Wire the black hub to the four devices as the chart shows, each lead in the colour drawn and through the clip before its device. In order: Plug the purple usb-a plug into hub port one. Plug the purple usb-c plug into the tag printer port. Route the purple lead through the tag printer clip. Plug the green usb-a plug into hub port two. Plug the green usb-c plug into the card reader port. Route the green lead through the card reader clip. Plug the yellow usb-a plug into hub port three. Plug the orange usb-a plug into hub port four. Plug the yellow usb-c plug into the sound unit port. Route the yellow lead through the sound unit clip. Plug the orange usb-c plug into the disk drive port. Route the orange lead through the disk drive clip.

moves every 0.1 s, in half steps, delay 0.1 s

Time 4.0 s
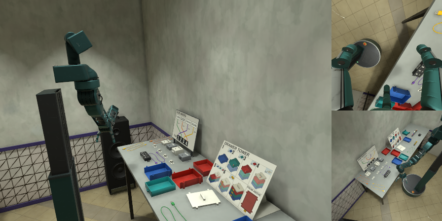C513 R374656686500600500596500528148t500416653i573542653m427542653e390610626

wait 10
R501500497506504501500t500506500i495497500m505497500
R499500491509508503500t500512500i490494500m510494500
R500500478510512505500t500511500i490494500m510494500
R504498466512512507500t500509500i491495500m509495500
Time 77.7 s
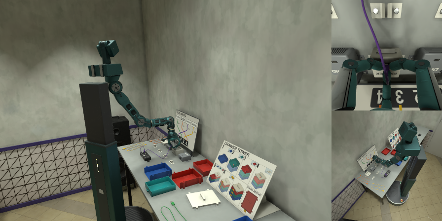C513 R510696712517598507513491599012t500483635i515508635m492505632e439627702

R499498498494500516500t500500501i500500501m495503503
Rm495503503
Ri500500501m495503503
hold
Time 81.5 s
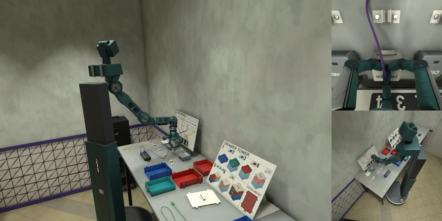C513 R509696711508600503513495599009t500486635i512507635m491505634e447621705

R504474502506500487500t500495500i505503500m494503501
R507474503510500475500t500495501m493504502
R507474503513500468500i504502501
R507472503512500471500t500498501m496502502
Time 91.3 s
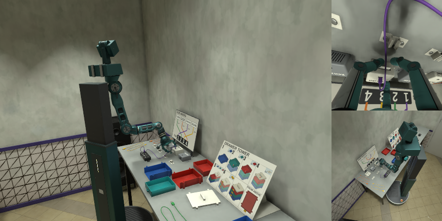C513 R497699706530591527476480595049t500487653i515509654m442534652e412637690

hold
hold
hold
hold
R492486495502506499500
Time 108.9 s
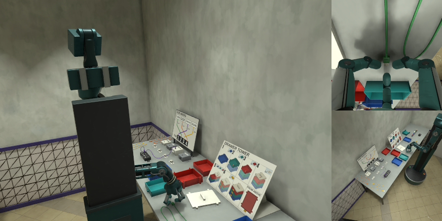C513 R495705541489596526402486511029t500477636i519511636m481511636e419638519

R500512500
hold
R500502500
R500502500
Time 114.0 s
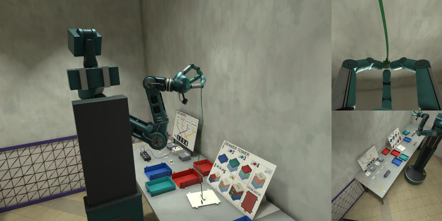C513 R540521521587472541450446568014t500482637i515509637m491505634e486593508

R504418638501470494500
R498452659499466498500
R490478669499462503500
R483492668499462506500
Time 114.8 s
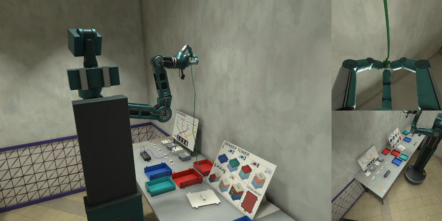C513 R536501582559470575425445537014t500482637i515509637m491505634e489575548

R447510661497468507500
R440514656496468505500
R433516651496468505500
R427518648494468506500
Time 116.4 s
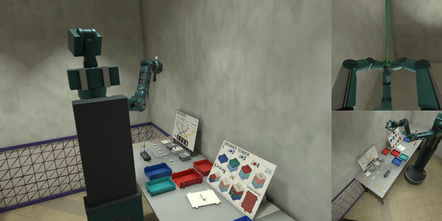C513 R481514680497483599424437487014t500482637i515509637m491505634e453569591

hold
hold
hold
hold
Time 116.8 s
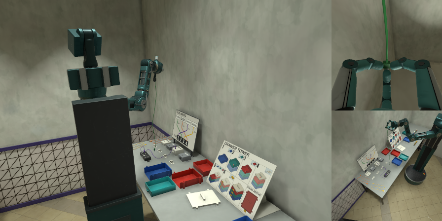C513 R481514680497483599424437487014t500482637i515509637m491505634e453569591

hold
hold
hold
hold
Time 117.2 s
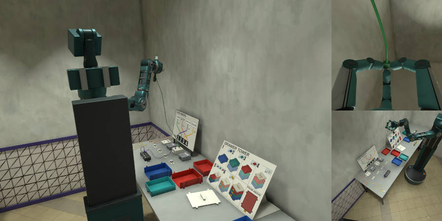C513 R481514680497483599424437487014t500482637i515509637m491505634e453569591

hold
hold
hold
hold
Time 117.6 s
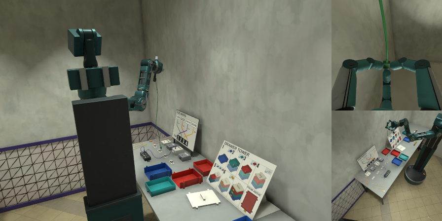C513 R481514680497483599424437487014t500482637i515509637m491505634e453569591

hold
hold
hold
hold
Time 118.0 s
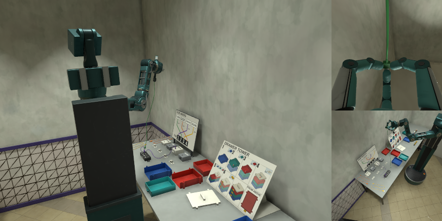C513 R481514680497483599424437487014t500482637i515509637m491505634e453569591

hold
hold
hold
hold
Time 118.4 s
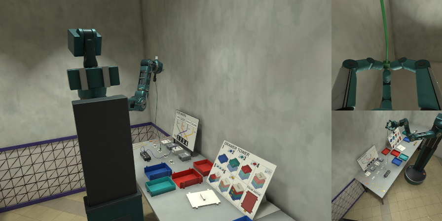C513 R481514680497483599424437487014t500482637i515509637m491505634e453569591

hold
hold
hold
hold
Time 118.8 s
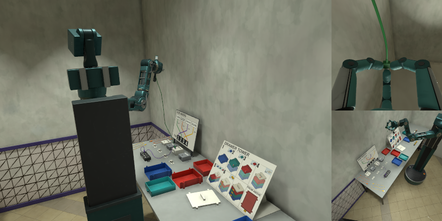C513 R481514680497483599424437487014t500482637i515509637m491505634e453569591

hold
hold
hold
hold
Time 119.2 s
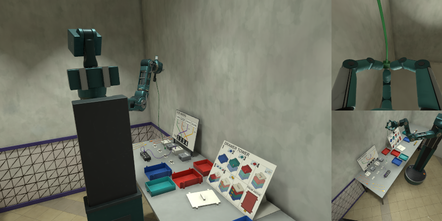C513 R481514680497483599424437487014t500482637i515509637m491505634e453569591

hold
hold
hold
hold
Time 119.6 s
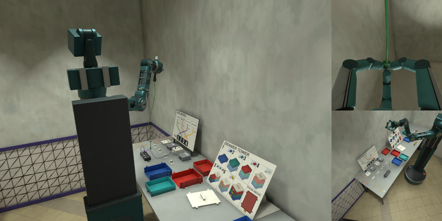C513 R481514680497483599424437487014t500482637i515509637m491505634e453569591

hold
hold
hold
hold
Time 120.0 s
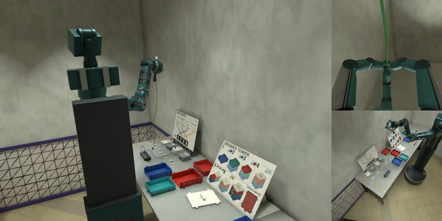C513 R481514680497483599424437487014t500482637i515509637m491505634e453569591

hold
hold
hold
hold
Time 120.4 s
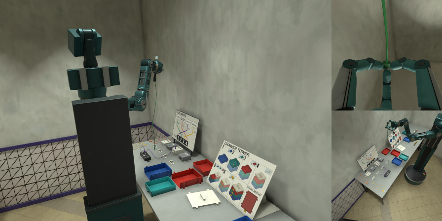C513 R481514680497483599424437487014t500482637i515509637m491505634e453569591

hold
hold
hold
hold
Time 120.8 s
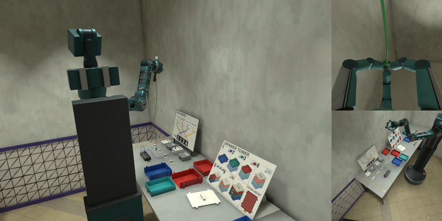C513 R481514680497483599424437487014t500482637i515509637m491505634e453569591

hold
hold
hold
hold
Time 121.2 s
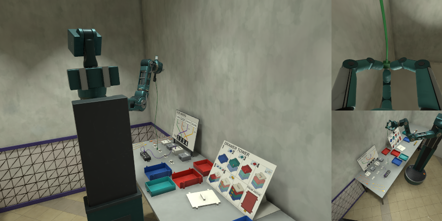C513 R481514680497483599424437487014t500482637i515509637m491505634e453569591

hold
hold
hold
hold
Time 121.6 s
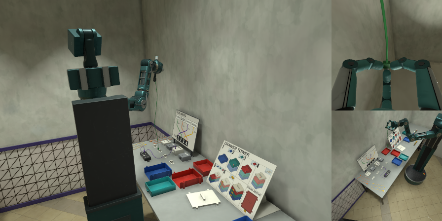C513 R481514680497483599424437487014t500482637i515509637m491505634e453569591

hold
hold
hold
hold
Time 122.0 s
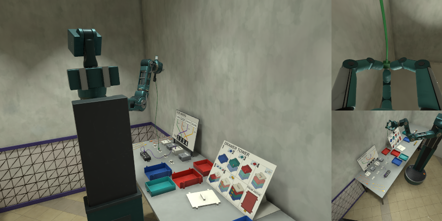C513 R481514680497483599424437487014t500482637i515509637m491505634e453569591

hold
hold
hold
hold
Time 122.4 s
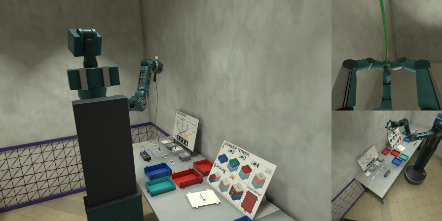C513 R481514680497483599424437487014t500482637i515509637m491505634e453569591

hold
hold
hold
hold
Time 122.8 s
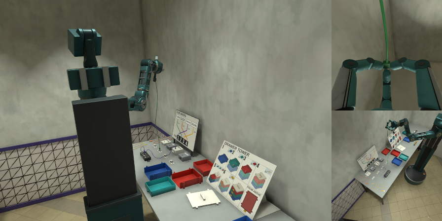C513 R481514680497483599424437487014t500482637i515509637m491505634e453569591

hold
hold
hold
hold
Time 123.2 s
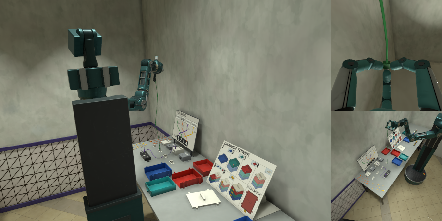C513 R481514680497483599424437487014t500482637i515509637m491505634e453569591

hold
hold
hold
hold
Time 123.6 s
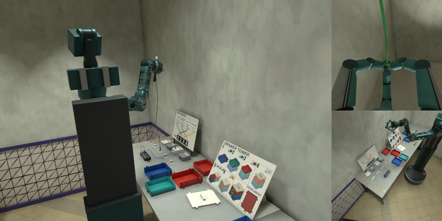C513 R481514680497483599424437487014t500482637i515509637m491505634e453569591

hold
hold
R493506493503498498500
R485514484505498497500
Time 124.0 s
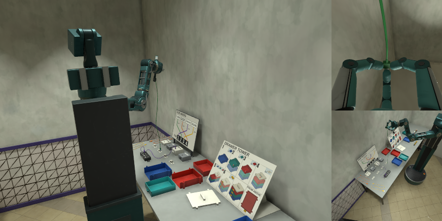C513 R481514680497483598423437487014t500482637i515509637m491505634e453569591

R475526473508498495500
R467538464511498495500
R467564464
R473588470
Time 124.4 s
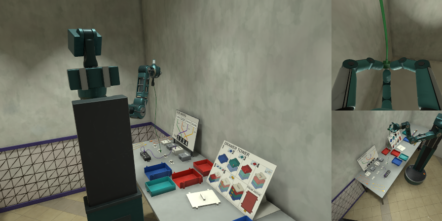C513 R476521673495477597422440482014t500482637i515509637m491505634e451580589

R478602481498498501500
R481606489495496503500
R470604491493494504500
R454600487495494503500
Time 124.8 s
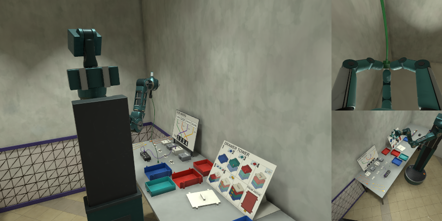C513 R471543669494479598423439482014t500482637i515509637m491505634e445599581

R439592480495492503500
R430584474497490502500
R424576468498490501500
R423574466498490504500
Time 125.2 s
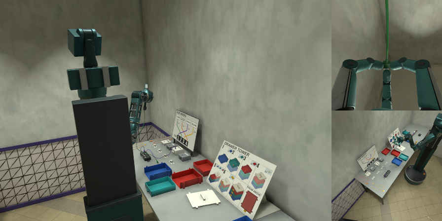C513 R457563664489482598425437480014t500482637i515509637m491505634e436614571

R425572470496490505500
R428574480494490506500
R436580504488494508500
R445586526483500511500
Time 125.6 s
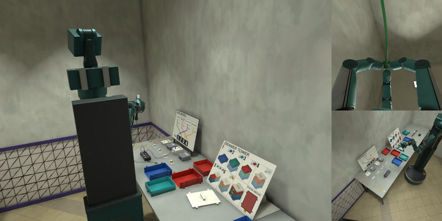C513 R441579659483485597430433477014t500482637i515509637m491505634e426626560

R455586548480504510500
R465584563477508508500
R470578572476510506500
R471576573474512505500
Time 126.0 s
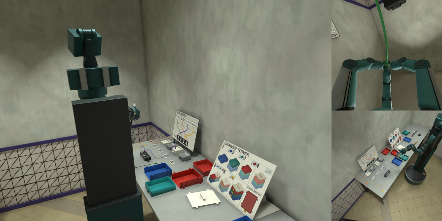C513 R432598670488499599434426491014t500482637i515509637m491505634e419627559

R470568572477514501500
R470560567477514498500
R470552560478514495500
R470548553480514494500
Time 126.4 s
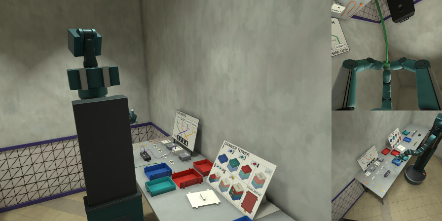C513 R426612686497515599434425510014t500482637i515509637m491505634e414620570

R467548545480512491500
R467546538479512490500
R472544530481512489500
R478544521481512486500
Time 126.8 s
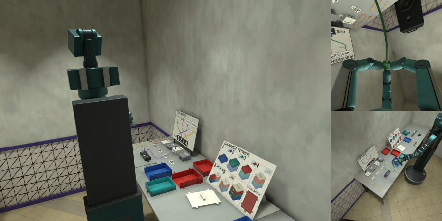C513 R419623695508530595431433527014t500482637i515509637m491505634e408611580

R493550507479514485500
R511556495475514488500
R539564479475516490500
R562568467475516495500
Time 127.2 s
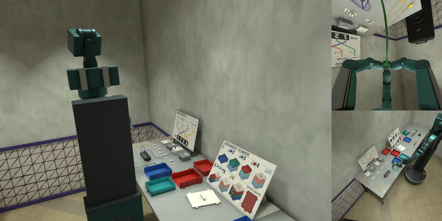C513 R420635696521543588428445544014t500482637i515509637m491505634e403602587

R575568461477516498500
R577562457478516500500
R579560453483516499500
R578556454486514500500
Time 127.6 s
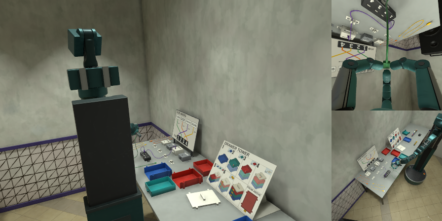C513 R436649687532556576434455560014t500482637i515509637m491505634e408601588

R566546459488512500500t500503499i494496495
R552534466493510500500
R535522477496508501500
R520512487497504499500
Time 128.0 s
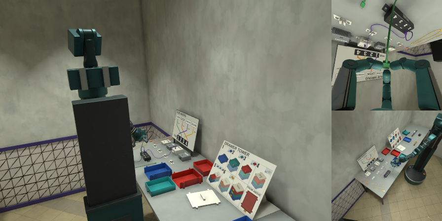C513 R449658679538561570439460568014t500482637i515508637m491505634e414604586

R510506493
hold
hold
hold
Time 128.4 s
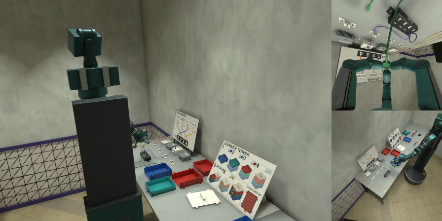C513 R452660677539562568440461570014t500482637i514508636m491505634e415605585

hold
hold
R499498498
hold
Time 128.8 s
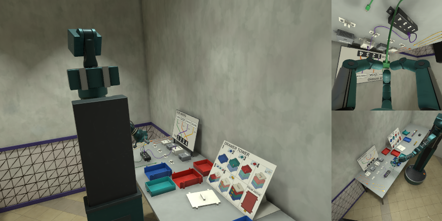C513 R452660677539562568440461570014t500482637i514508636m491505634e415605585

R501500497 B501500500
B502500500
R502500496 B502500500
R502500496t500504497i495496496 B502500500
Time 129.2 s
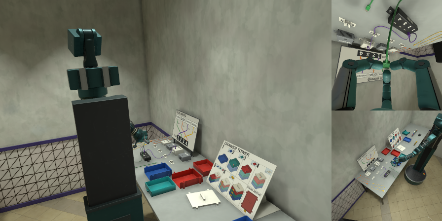C513 R451660677539562569440461570014t500482637i514508636m491505634e415606585

R501502494 B503500500
R501500494 B503500500
R503500493i494496496 B504500500
R505500492t500505497i494496496m501500499 B504500500
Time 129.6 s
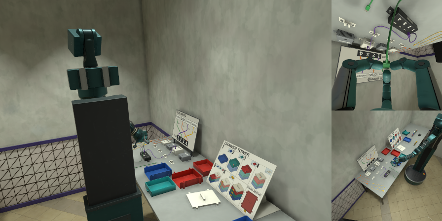C513 R451660677539562569440461570014t500482637i515508636m491505634e415607585

R505500492i494496496 B504500500
R505500492i494495495 B504500500
R503500491i494495495 B505500500
R503500491i494495495 B506500500
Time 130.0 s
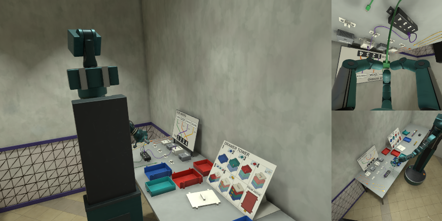C513 R452660677539562568440461570013t500482637i515508637m491505633e414610584

R505500490 B506500500
R506500487 B506500500
R506500487 B507500500
R506500487 B507500500
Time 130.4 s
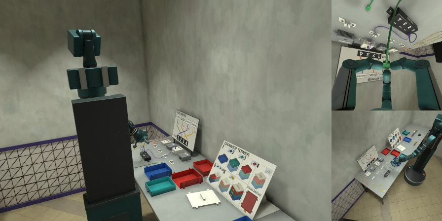C513 R452660677539562568440461570013t500482637i515508637m491505633e414612584

R506500487 B507500500
R506500487 B508500500
R507500486 B509500500
R507500486 B509500500
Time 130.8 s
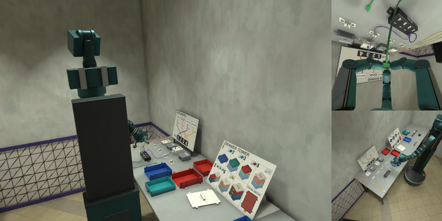C513 R452660677539562568440461570013t500482637i515508637m491505633e413615584

R506500484 B509500501
R507500481 B509500501
R508500483 B509500500
R509500480 B510500500
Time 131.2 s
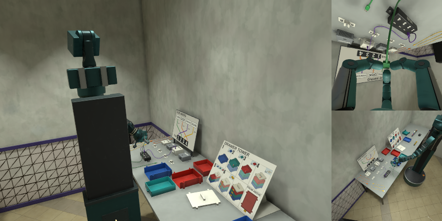C513 R451660677539562569440461569013t500482637i515508637m491505633e412618584

R510498482 B511500500
R510500482 B511500500
R507502481i494495496 B511500500
R507502478 B511500500
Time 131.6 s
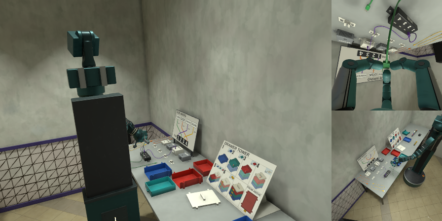C513 R451660677539562569440461569013t500482637i515508637m491505633e411621584

R509500477 B511500500
R510498479 B512500500
R512500478 B512500500
R510500479 B513500500
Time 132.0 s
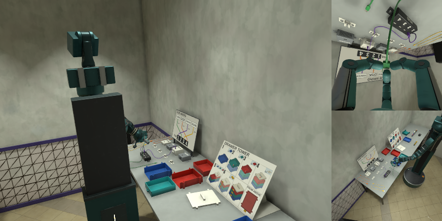C513 R451660677539562569440460569013t500482637i515508637m491505633e409624585

R509502477i494495496 B513500500
R509500477i494495496 B513500500
R510500475i494495496 B513500500
R511498473i494495496 B514500500
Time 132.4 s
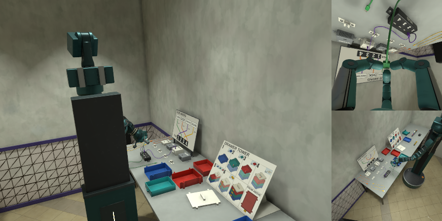C513 R451660677539562569440461569013t500482637i515508637m491505633e407627585

R511500473i495495496 B514500500
R511500476i495495495 B514500501
R511502473i495495495 B515500501
R513500472i495495496 B515500500
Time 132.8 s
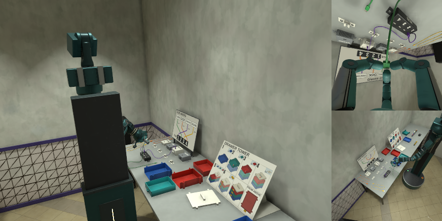C513 R451660677539562569440460569013t500482637i515508637m491505633e405629586

R513500472i495495496 B515500500
R513498472i494495496 B515500500
R513500472i494495496 B515500500
R513500472i494495496 B515500500
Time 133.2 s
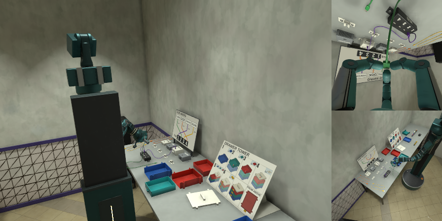C513 R451660677539562569440461569013t500482637i515508637m491505633e403631587

R512500471i494495496 B516500500
R512500471i495495496 B516500500
R512500471i495495495 B516500500
R514500470i495495495 B517500500
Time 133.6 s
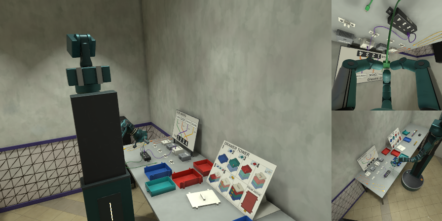C513 R451660677539562569440460569013t500482637i515508637m491505633e400633588

R514500470i495495496 B517500500
R515500471i495495496 B517500500
R514500470i494495496 B517500501
R514500470i494495496 B517500501
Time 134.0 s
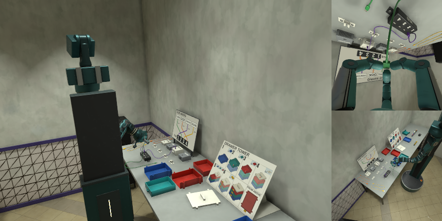C513 R451660677539562569440461569013t500482637i515508637m491505633e397635590

R514500470i494495496 B517500500
R514500470i494495496 B517500500
R514500467i494495495 B517500500
R514500467i495495495 B517500500
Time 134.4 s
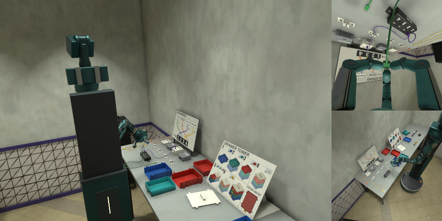C513 R451660677538562569440460569013t500482637i515508637m491505633e393636592

R515500469i495495496 B518500500
R514500470i495495496 B518500500
R514500470i495495496 B518500500
R513500468i495495496 B518500500
